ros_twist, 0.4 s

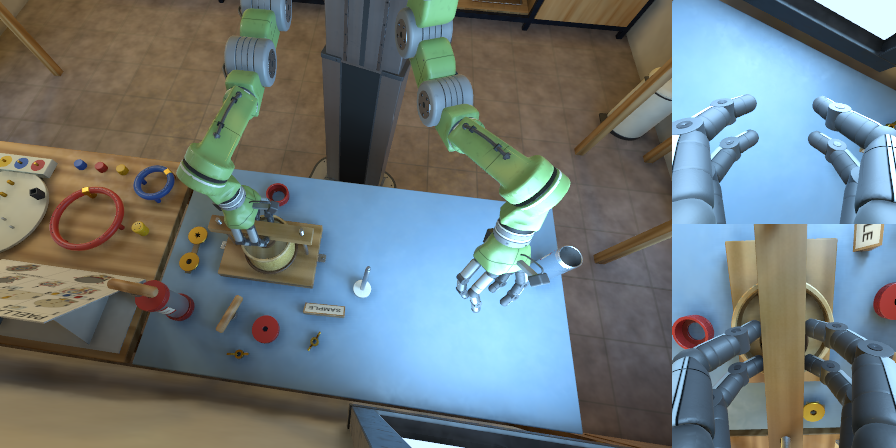R 557 -20 169, -4 18 -98, 97 26 1, 33, tips 19 -25 146, 18 24 146, -18 24 146, -18 -25 146. L 533 490 240, 48 16 -86, 58 -80 17, 49, tips 18 32 147, 18 -32 147, -18 -32 147, -18 32 147. Base. Camera 776 269 909, -37 -16 -91, -39 92 0

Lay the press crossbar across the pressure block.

right_twist: {linear: {x: 0.000, y: 0.001, z: 0.002}, angular: {x: 0.00, y: 0.00, z: 0.00}}
right_gripper: {position: 0.046}
right_thumb: {thumb_x: 0.000, thumb_y: -0.018, thumb_z: 0.000}
right_index: {index_x: 0.000, index_y: 0.020, index_z: 0.001}
right_middle: {middle_x: 0.000, middle_y: 0.020, middle_z: 0.001}
right_ring: {ring_x: 0.000, ring_y: -0.019, ring_z: 0.000}
left_twist: {linear: {x: 0.001, y: 0.000, z: 0.000}, angular: {x: 0.00, y: 0.00, z: 0.00}}
left_gripper: {position: 0.049}
left_thumb: {thumb_x: 0.000, thumb_y: 0.000, thumb_z: 0.000}
left_index: {index_x: 0.000, index_y: 0.000, index_z: 0.000}
left_middle: {middle_x: 0.000, middle_y: 0.000, middle_z: 0.000}
left_ring: {ring_x: 0.000, ring_y: 0.000, ring_z: 0.000}
cmd_vel: {linear: {x: 0.000, y: 0.000}, angular: {z: 0.000}}
